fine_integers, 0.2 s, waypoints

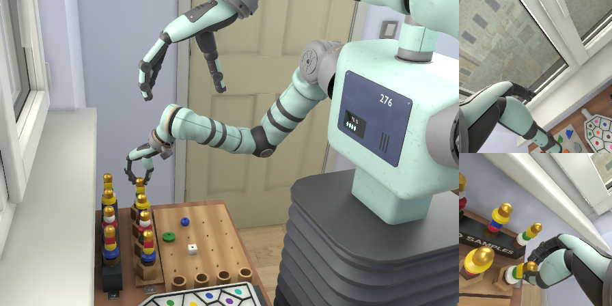R 459 -370 126, 0 1 -100, 82 -57 -1, 15, tips 12 25 104, 20 52 105, 6 53 105. L 482 83 530, 0 0 -100, -100 0 0, 81, tips 13 10 103, 18 -89 104, 3 -90 105. Base. Camera 637 590 705, -36 -82 -45, -93 37 8
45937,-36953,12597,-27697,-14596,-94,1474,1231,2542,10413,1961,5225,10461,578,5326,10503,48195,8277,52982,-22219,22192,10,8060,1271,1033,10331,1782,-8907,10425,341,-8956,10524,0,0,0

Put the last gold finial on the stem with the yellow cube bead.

45948,-36814,12523,-30001,-9481,83,45,1334,3958,9999,1896,4753,10382,531,4444,10122,48203,8298,52986,-22217,22194,2,8060,1271,1033,10331,1782,-8907,10425,341,-8956,10524,-7,3,1
